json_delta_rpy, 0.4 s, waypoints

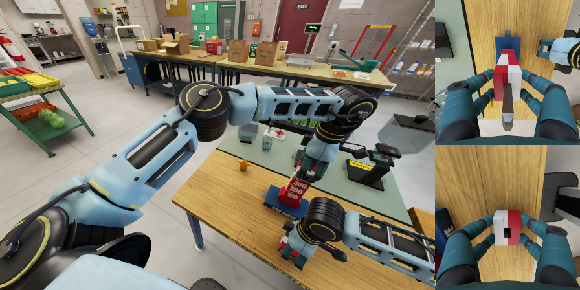R 363 -88 792, 0 0 -100, -100 5 0, 36, tips 18 -26 130, 19 26 131, -19 26 131, -19 -27 131. L 519 -46 984, 0 0 -100, -100 -1 0, 37, tips 18 27 131, 19 -27 131, -19 -27 131, -19 27 131. Base. Camera 126 43 1345, 64 39 -66, 52 -86 0

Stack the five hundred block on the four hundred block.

{"right": {"position": {"x": 0.1, "y": -0.2, "z": 20.8}, "rotation": {"roll": 0.0, "pitch": -0.2, "yaw": -4.9}, "grip": 0.19, "thumb": {"thumb_x": 0.0, "thumb_y": 16.0, "thumb_z": -5.1}, "index": {"index_x": 0.0, "index_y": -23.7, "index_z": -8.6}, "middle": {"middle_x": 0.0, "middle_y": -23.6, "middle_z": -8.6}, "ring": {"ring_x": 0.0, "ring_y": 24.2, "ring_z": -8.4}}, "left": {"position": {"x": 0.2, "y": -0.4, "z": 34.0}, "rotation": {"roll": 0.4, "pitch": -0.1, "yaw": -0.1}, "grip": 0.58, "thumb": {"thumb_x": 0.0, "thumb_y": 14.1, "thumb_z": 0.0}, "index": {"index_x": 0.0, "index_y": -13.9, "index_z": 0.1}, "middle": {"middle_x": 0.0, "middle_y": -13.9, "middle_z": 0.0}, "ring": {"ring_x": 0.0, "ring_y": 14.4, "ring_z": 0.1}}, "base": {"forward": -0.4, "left": -0.1, "turn_left": 0.0}}
